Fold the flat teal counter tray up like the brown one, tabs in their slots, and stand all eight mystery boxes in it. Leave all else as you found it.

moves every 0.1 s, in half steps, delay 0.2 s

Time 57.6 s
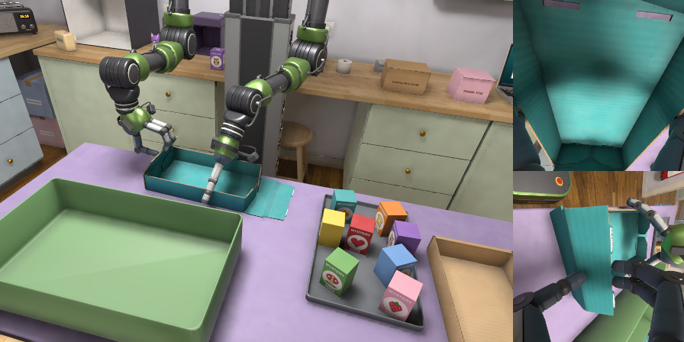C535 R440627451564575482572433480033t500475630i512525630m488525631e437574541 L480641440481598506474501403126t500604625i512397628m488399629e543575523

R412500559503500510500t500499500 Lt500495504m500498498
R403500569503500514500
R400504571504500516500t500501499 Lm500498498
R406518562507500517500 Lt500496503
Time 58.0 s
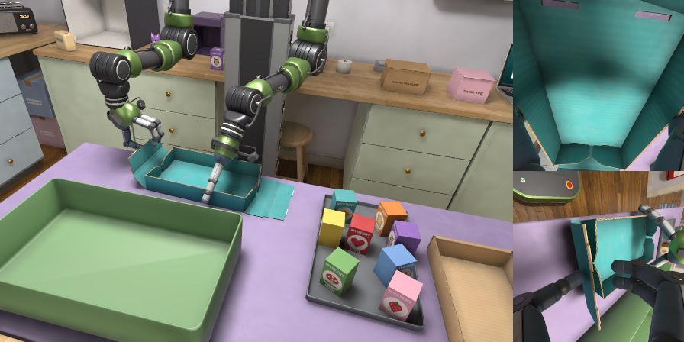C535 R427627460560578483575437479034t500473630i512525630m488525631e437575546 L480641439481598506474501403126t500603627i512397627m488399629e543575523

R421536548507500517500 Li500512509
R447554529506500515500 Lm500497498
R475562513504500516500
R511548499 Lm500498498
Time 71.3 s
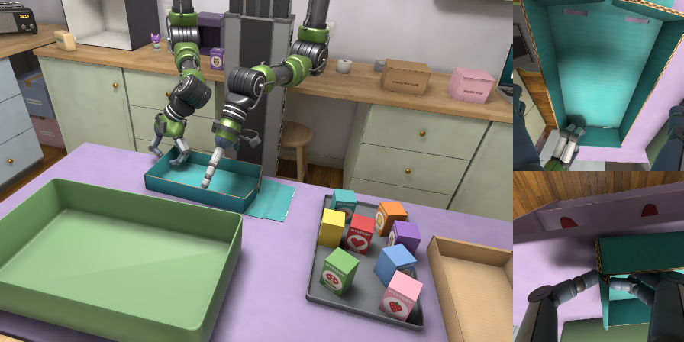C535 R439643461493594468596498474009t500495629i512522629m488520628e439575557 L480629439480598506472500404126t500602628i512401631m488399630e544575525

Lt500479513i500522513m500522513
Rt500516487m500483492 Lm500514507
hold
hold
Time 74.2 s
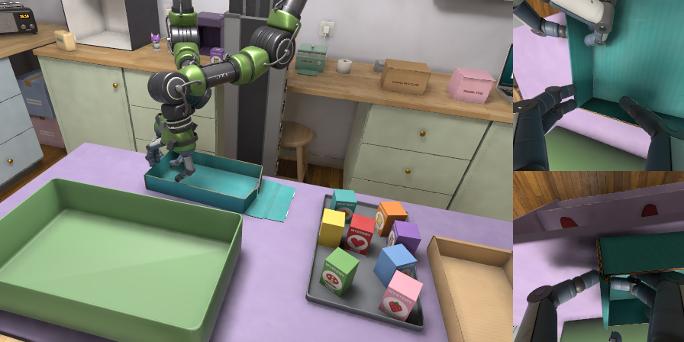C535 R439643461493594467596498474011t500494629i512523630m488521629e439575557 L444632437460591513585542469055t500536642i512464643m488464642e512561495

Lm500495500
hold
Rt500504497m500496500
L501500502
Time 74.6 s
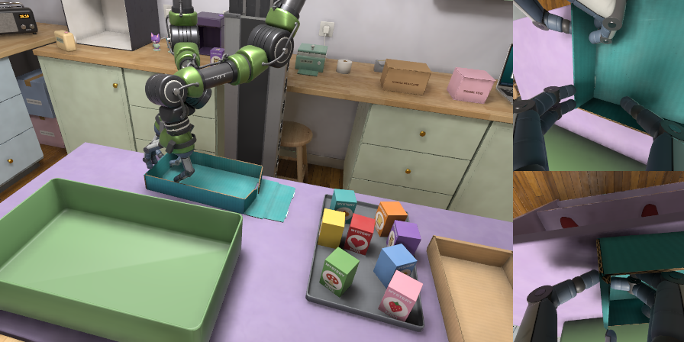C535 R439643461493594467596498474011t500494629i512523630m488521629e439575557 L444632437460591513586542471064t500541641i512460642m488460642e512561494

L500504509500502500500
L501508515500504500500
L501514515
L501516511501504502500
L503516505
Rt500505497m500494500 L505516504
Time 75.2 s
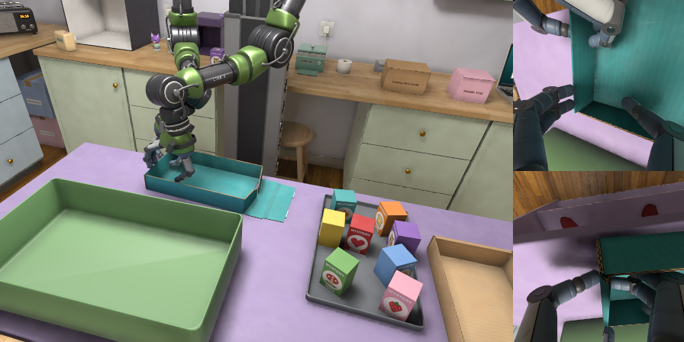C535 R439643461493594467596498474011t500494629i512523630m488521630e439575557 L444634438460591514586542470064t500541641i512460642m488459642e512561495

L506518506499500498500i500500501
L506520506
L506522506
L506522506i500503502m500503501
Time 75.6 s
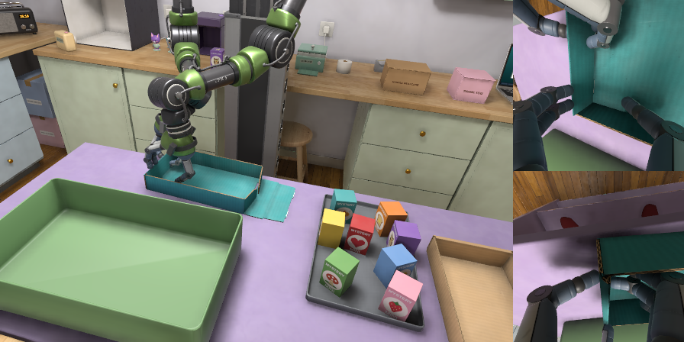C535 R439643461493594467596498474010t500494629i512523630m488520630e439575557 L444635438459590514585544470066t500541641i512458641m488458642e512562495

L504522507
Ri500498499 Li500505503m500505501
Li500506503m500506501
Li500507503
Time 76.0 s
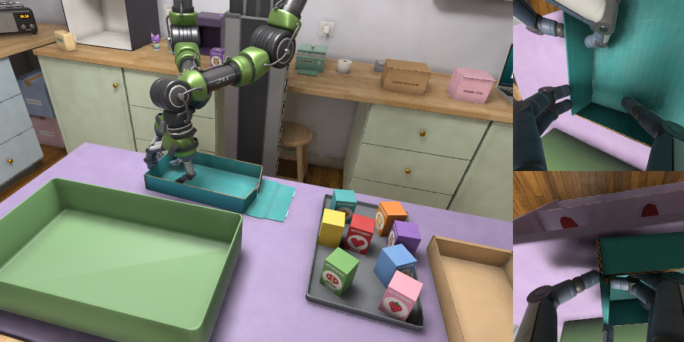C535 R439643461493594467596498474010t500494629i512523630m488520630e439575557 L444635438458589515584545469068t500541641i512456641m488456642e513562495

Li500508503m500507501
Lm500508501
L505522509i500509503
L505526509m500508500
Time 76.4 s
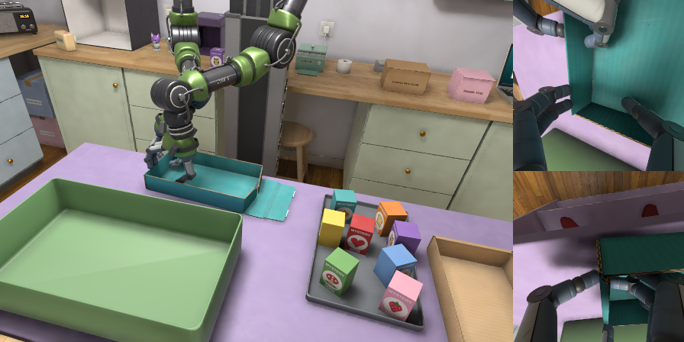C535 R439643461493594467596498474009t500494629i512522630m488519630e439575557 L444635438457589515584545469067t500541641i512456641m488457642e513562495

R500502500 L507532510i500509502m500508500
L507536510i500510502m500509500
Rm500497499 L508538511
Rt500506497i500499500m500497499 L508542511i500511502
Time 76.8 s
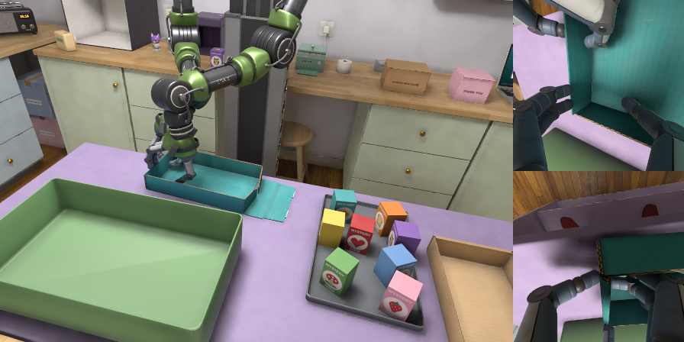C535 R439643461493594468596498474008t500495628i512522629m488518630e439575557 L444635438456589515583546469067t500541641i512457642m488457642e513562495

L508544511m500510500
L509546513i500513502
L509548513i500514502m500513500
L509550513i500516502
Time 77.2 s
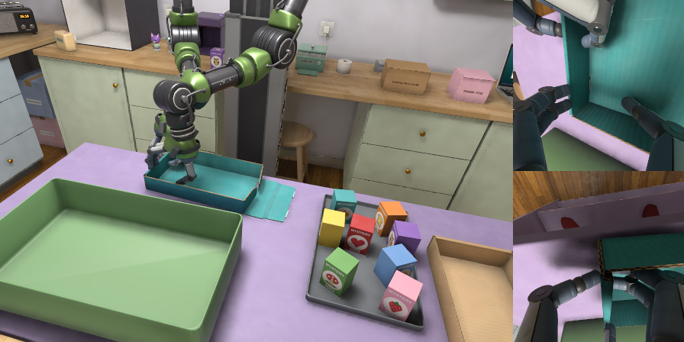C535 R438643461493594468596498474007t500496628i512521629m488518631e439575557 L445636438455588515583547470068t500541641i512455641m488456642e514562495

L510550515i500517502m500516500
Li500519502
Li500521502m500519500
Li500523501m500521499
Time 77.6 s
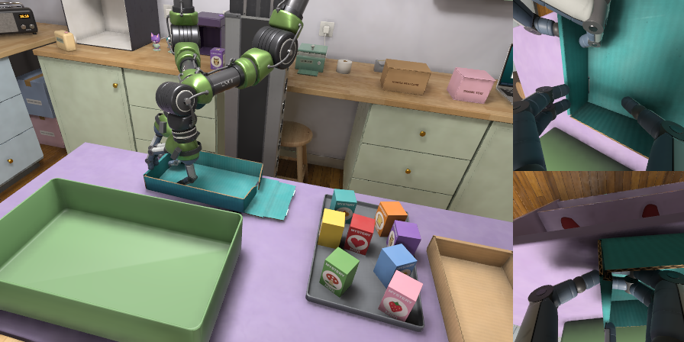C535 R438643462493594468596498474007t500495628i512521629m488518631e439575557 L445637438454587516582549470071t500541641i512452641m488453642e515562495

Li500524501m500522499
Li500526501m500523499
Li500527501m500524499
Rt500504498 L508548514t500496494i500517501m500516500
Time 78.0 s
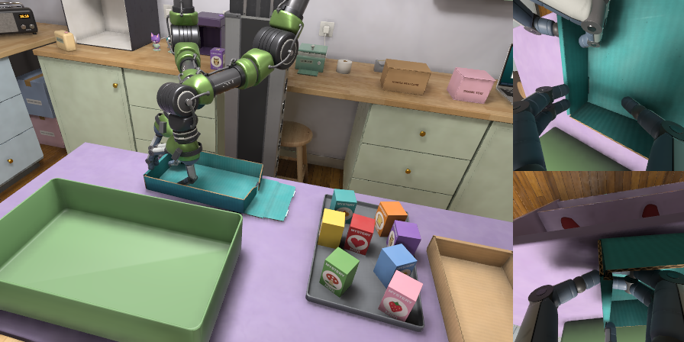C535 R438643462493594468596498474006t500496628i512521629m488518631e439575557 L445637438453587516582550470071t500541641i512453641m488453641e515563495

R502500499t500501499m500499499 Lt500489489i500509501m500508501
R502498499t500499500i500501500m500501500 L508546514t500489490i500507501m500506501
Rt500498500i500502500m500502500 L506516515t500489493i500508501
R502494499t500498499i500504500m500504500 L506480515t500502502i500515501m500515501
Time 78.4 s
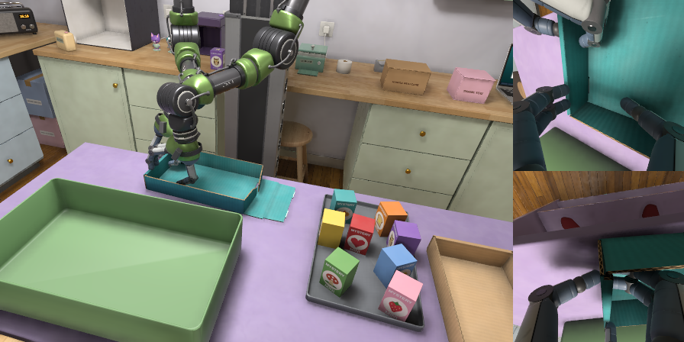C535 R439643462493594468596498474007t500495629i512521629m488518631e439575557 L445637438453587516582549470067t500534634i512450641m488450641e515563495

R502470499t500497499i500505500m500505500 L506440515t500503503i500518500m500518500
R503442501t500480500i500512506m500512500 L511414512i500514500m500514500
R504414503500498500500t500473504i500520517m500519510 L545410498495502491500t500500499i500508498m500508498
R507402501500492500500t500474511i500519515m500518515 L587430489497500490500t500498499
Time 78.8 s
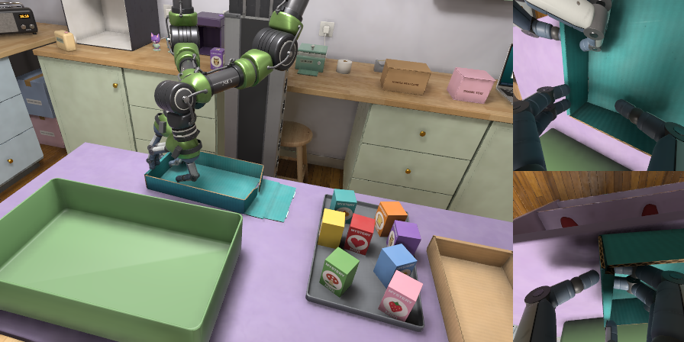C535 R438641461493594468596498474015t500491628i512525630m488522631e439576558 L446633439458590515585544470055t500532633i512460641m488460642e515564497

R517422489504468503500i500511509m500511511 L629460478497498490500t500501496i500500496m500500496
R527452478505444504500t500489508i500504503m500504503 L653484471496498489500t500499497i500507491m500507490
R537478471506424506500i500499501 L667498468496498489500i500508491m500508491
R540492469505414504500i500497497 L672502468496498489500t500497499i500509494m500509494
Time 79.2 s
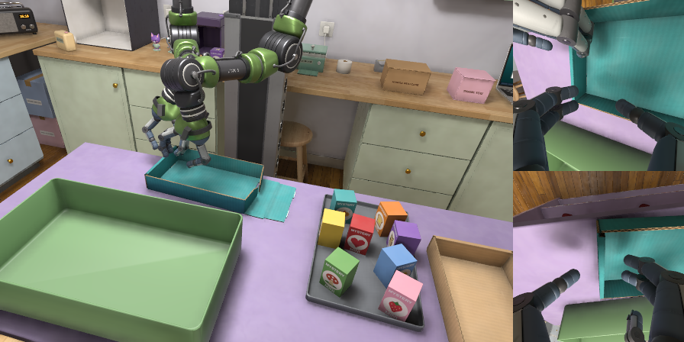C535 R440627460496595468598498483062t500463639i512544645m488541644e439575558 L460623437462592513587540470049t500532631i512465638m488465639e524568501

R540496469505410504500i500496496m500500499 L673504470496496489500t500495500i500501498m500501498
R539500467505408504500 L674504472495496487500t500497499i500503499m500503499
R541500466506408506500 L673504470495496487500t500488495i500509497m500509497
R541500466506408506500 L673506470495498487500t500498500i500503500m500502500
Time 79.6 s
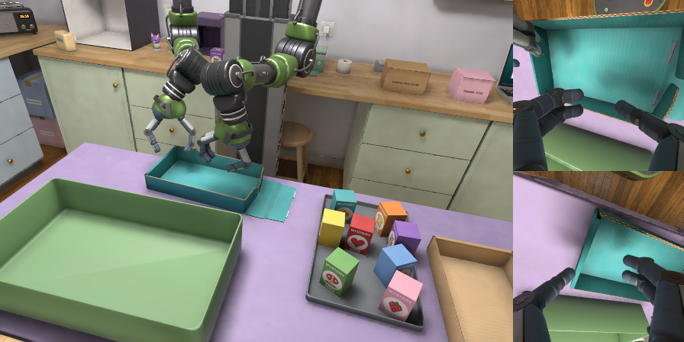C535 R447626455508596473596501529065t500458641i512541643m488540642e438575559 L487623432468594511589534470038t500528630i512473631m488473631e534571506

R540500465505408504500 L665512469498498488500t500494498i500504499m500504499
R540500465505408504500 L652522474496498489500t500504502i500497501m500497501
R540506465505410504500 L610540481
R537520468505416504500 L563554491t500503502
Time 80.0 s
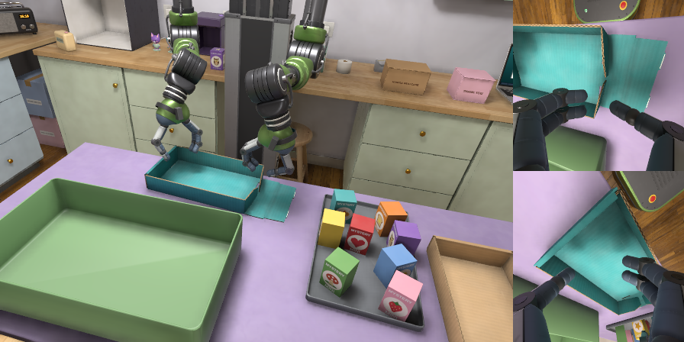C535 R453626451516597482573501568065t500458641i512541642m488540642e439575557 L511624427473596508591528471028t500523628i512478630m488477630e540573509

R527546478502440504500 L528546496
R512572489501466502500 L509528500
R504580498 L503510501499498498500
R499574503
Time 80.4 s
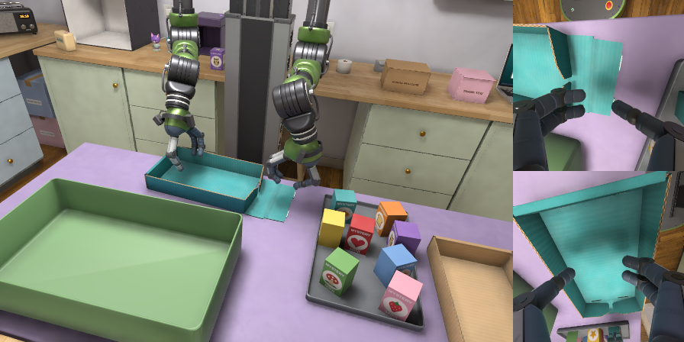C535 R459631445519598494533500594065t500458641i512541642m488540642e440575550 L526631425476597507592525471033t500525629i512476630m488476630e543573510

R500558504 L499500503
R499544503
R501528502
hold
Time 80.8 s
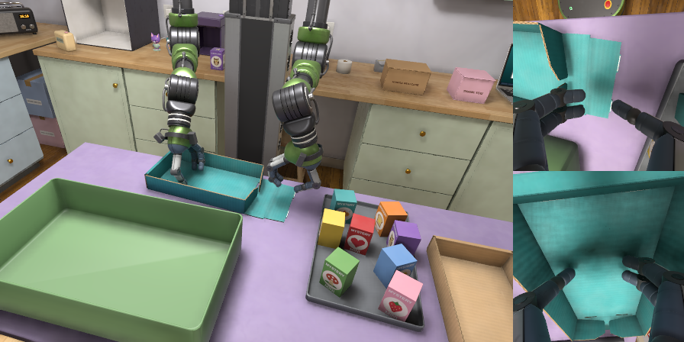C535 R459641445519598494530499595065t500458641i512541642m488540642e440575549 L526632425477597507593524472033t500525630i512476630m488476630e543573510

Ri500498502
R500520504i500497503
hold
hold
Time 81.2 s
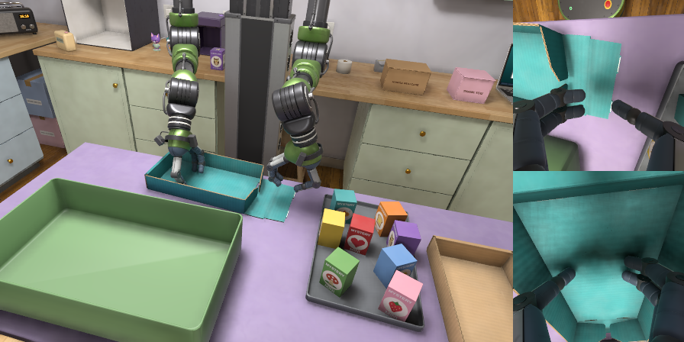C535 R459642445519598494530500595065t500459640i512543640m488540642e441575548 L526632425477597507593524472033t500525630i512476630m488476630e543573510

Ri500496504
Ri500495504
Rt500499501 L499500498
Ri500495504
Ri500494504
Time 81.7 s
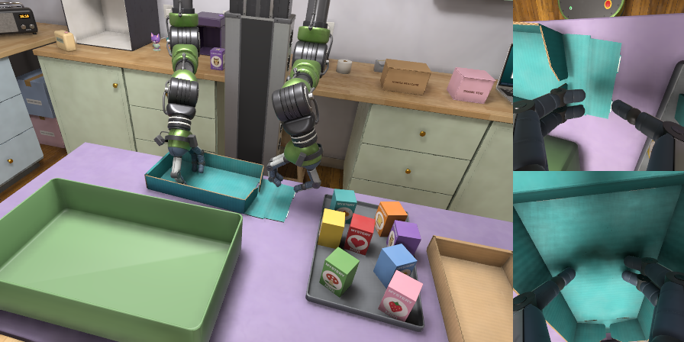C535 R459642445519598495530499596065t500459641i512542641m488540642e441575548 L526632425477597507593524472033t500525630i512476630m488476630e543573510

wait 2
Rt500499500 L503524501500502496500
Ri500494503 L504548503498502492500
Ri500493503 L505566504498502488500
L502568504496500489500
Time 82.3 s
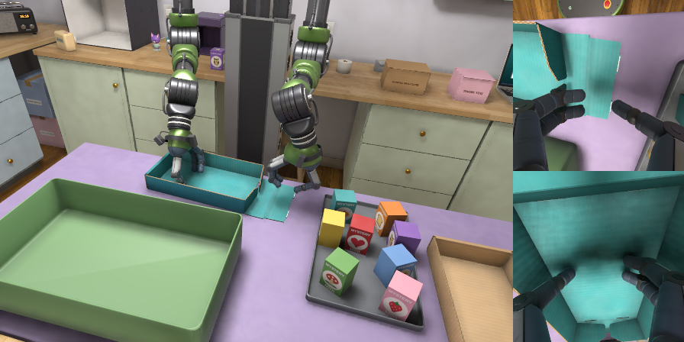C535 R459642445519598496529498596065t500458641i512542642m488540642e441575548 L526635425478597507593523471033t500525630i512476630m488475630e542573509

L497554504498500492500
L489538506
L481520506
Ri500493503 L475508509
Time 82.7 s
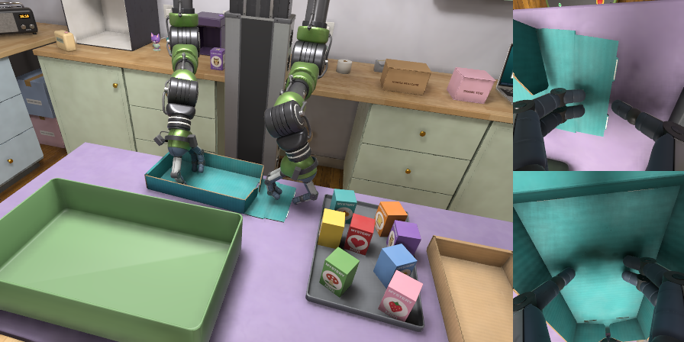C535 R459642445519598496529498596066t500458641i512542642m488540642e441575548 L526644425483598506594518471033t500525630i512476630m488475630e542573509

Ri500492503 L477494508501500502500
L481484506501500506500
L485472506504500511500t500499500
L487462505507500517500
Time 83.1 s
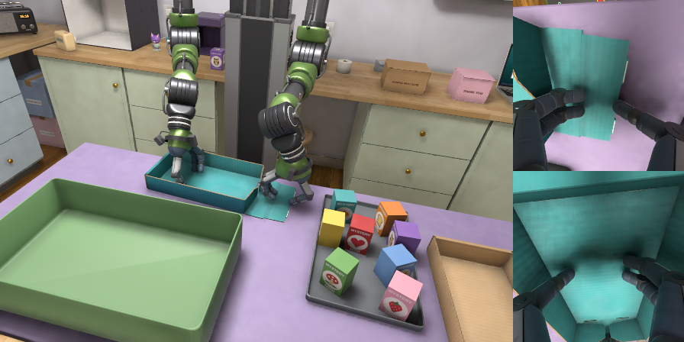C535 R459642445519598496529498596066t500458641i512541642m488540642e441575548 L523644426483598505594518471036t500529631i512476630m488475630e541573510

L484458504506500519500t500494498
L479460507507500521500t500492497
L471466509507500521500t500490497
Ri500492503 L466472512508500523500t500488496
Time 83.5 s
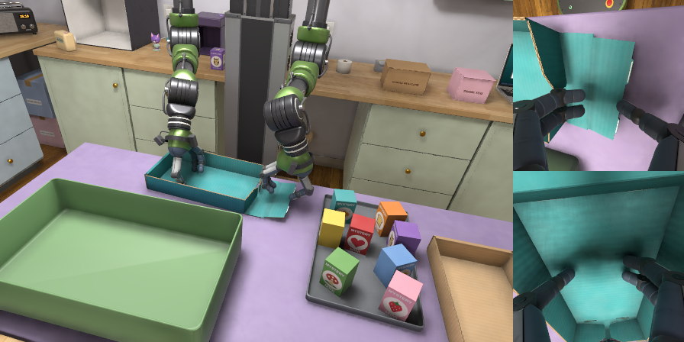C535 R459642445519598496529498596066t500458641i512542642m488540642e441575548 L522639427476597507592526472040t500532631i512476630m488475630e542573510

L461478512508500523500t500486496
Rt500500501i500492503 L459486513509500520500t500486496
Ri500492503 L466496512506502515500t500488498
Rt500501501 L481502506
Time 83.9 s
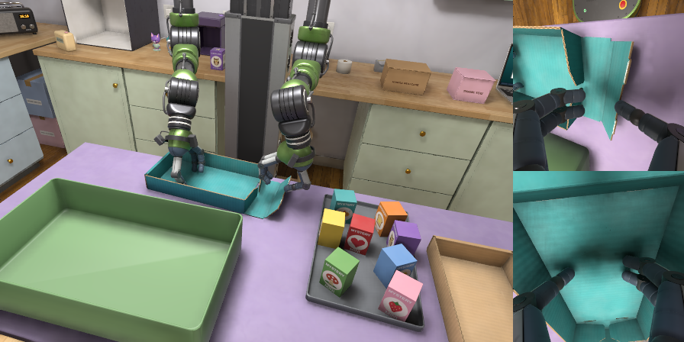C535 R460642445519598496529498596066t500458641i512541642m488540642e441575548 L518633428465593510589536473033t500526628i512476630m488475630e543573510

L513502495t500503502
L542504484501500502500t500507502
Ri500491502 L559514479500500500500t500507502
L561524478499500498500
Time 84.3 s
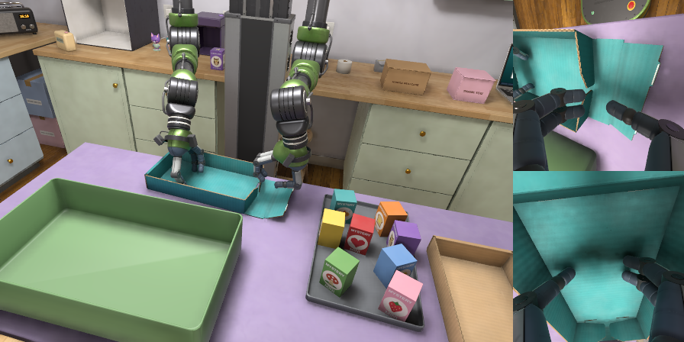C535 R459642445519598496529498596065t500458641i512542642m488540642e441575548 L517633428461591512587541473028t500521628i512475630m488475630e543573510

Rt500500499 L549538485500500496500t500502501
Ri500490502 L527546492499500494500
L502546499499500494500
Rt500501500 L479538507
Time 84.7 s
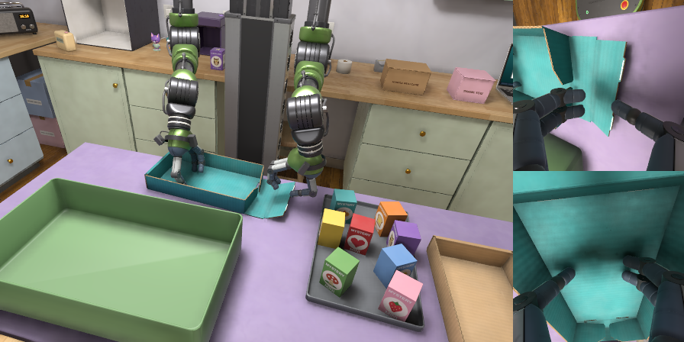C535 R459642445519598496529498596066t500458641i512541642m488540642e441575548 L525637426462592512587540473032t500525629i512476630m488475630e544573509

L463524511498500496500
L456512515
L453504514
L457500512
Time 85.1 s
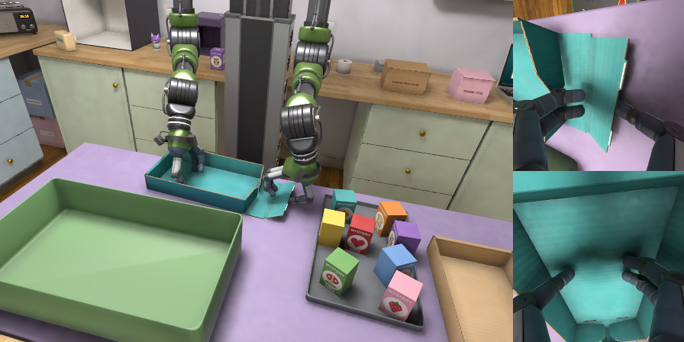C535 R460642445519598496529498596066t500458641i512541642m488540642e441575548 L521643427464593512588538472033t500526630i512476630m488475630e543573509

L466488509501500506500
Rt500502500 L476478506505500513500
Ri500490502 L482466505506500519500
L482460505507500521500
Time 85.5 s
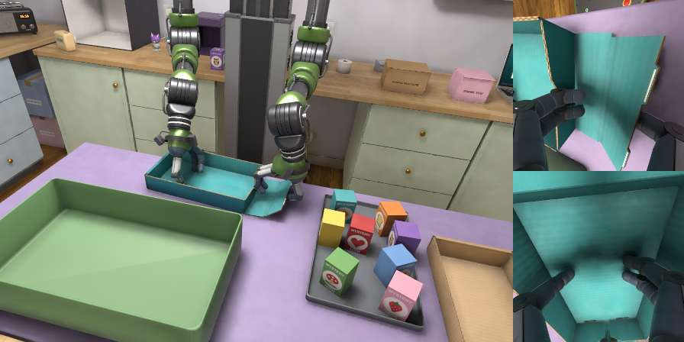C535 R459642445519598496529498596066t500458641i512541642m488540642e441575548 L515642429462592512588540473035t500528630i512475630m488475630e542573510

L479456507508500523500t500497499
L476458506508500523500t500496498
L473460508508500523500t500495498
Rt500502501 L468464508508500523500
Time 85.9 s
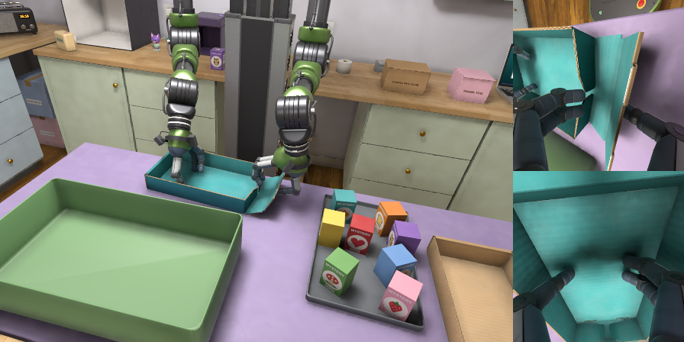C535 R460642445519598496529498596066t500458641i512541642m488540642e441575548 L513636430453587515583550474035t500528630i512475630m488475630e543573510

L466466509509500525500t500496499
L463472511508500523500
L457476512506500519500
Ri500489501 L455482513t500497500
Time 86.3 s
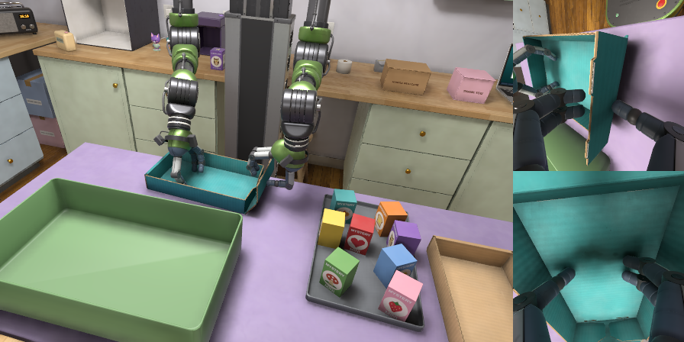C535 R459642445519598496529498596065t500458641i512541642m488540642e441575548 L508630431442579518576561477033t500526629i512475630m488475630e543573509

Rt500502500 L465490510502500508500
L478494505
L489498501501500502500
L494498501
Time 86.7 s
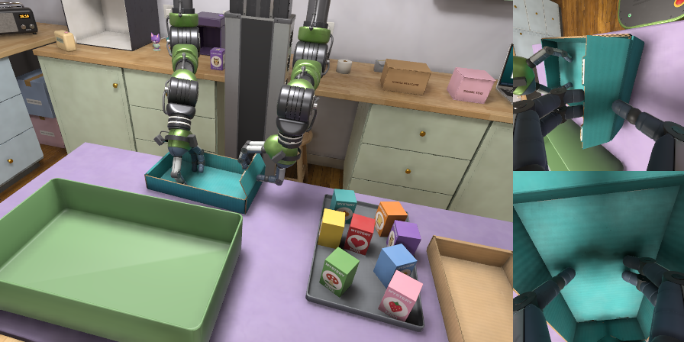C535 R459642445519598496529498596065t500459641i512541642m488540642e441575548 L501627433436575520571567478034t500527630i512475630m488475630e543573510

Lt500495498
hold
Ri500488502 L500500500t500494497
Rt500502500 L525498500499500498500
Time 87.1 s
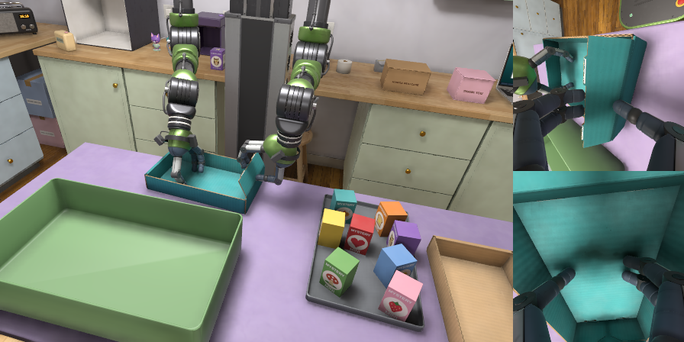C535 R459642445519598496530499596065t500458641i512541642m488540642e441575548 L501627433436574520571567478035t500528630i512475630m488475630e543573510

L555498500499500494500t500493497
L587498501497500490500
L607500501496500489500
L622500502497500486500t500500501
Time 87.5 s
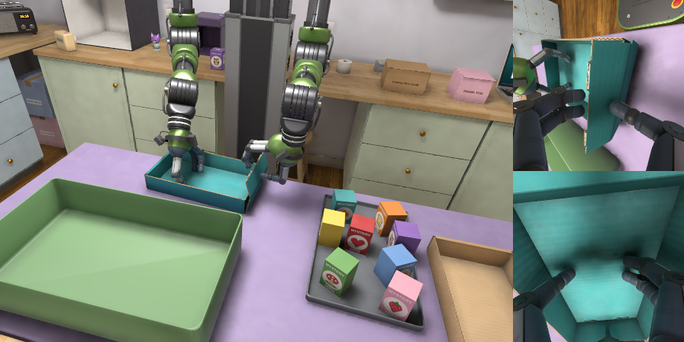C535 R459642445519598496530498596065t500459641i512542642m488540642e441575548 L508627433438576519573565478029t500522628i512475630m488475630e544573511

Ri500487501 L626504502497500486500t500503501
L614518500496500484500t500504501
Rt500502499 L593538495495500482500t500504501
L559554495495500482500
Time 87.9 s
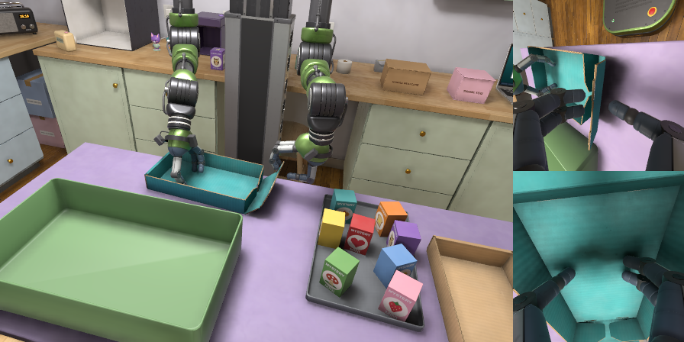C535 R459642445519598496530498596065t500458641i512541642m488540642e441575548 L525627434443580518576560476030t500522628i512475630m488475630e546574513

L526562497496500484500
Rt500501500i500488502 L489548506496500489500
L459524513498500492500
L442494518
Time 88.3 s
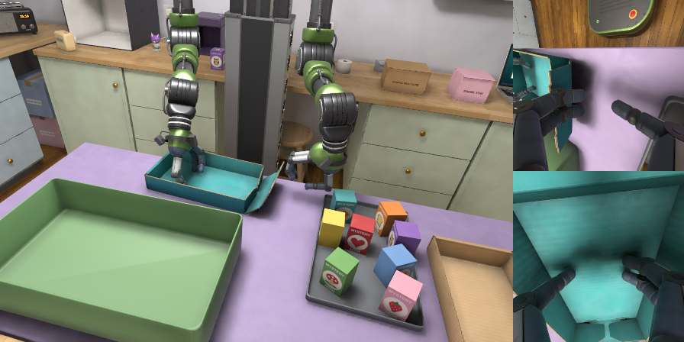C535 R460642445519598496530498596064t500459640i512540641m488540642e441575548 L534635433450585516581553475033t500525629i512475630m488475630e548574515

Rt500500501 L431470519
L427460521497500499500
L424460523
L422470524495500503500
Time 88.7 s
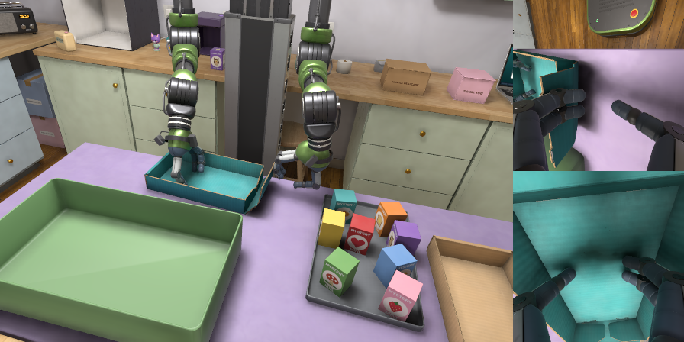C535 R460642445519598496530498596064t500459640i512541641m488540642e441575548 L524633437452587515583550474033t500526629i512475630m488475630e546575518

Ri500488503 L421484522492500502500
Rt500499501 L426500522489500501500
L434514520486500496500
L449522514486500492500i500500501
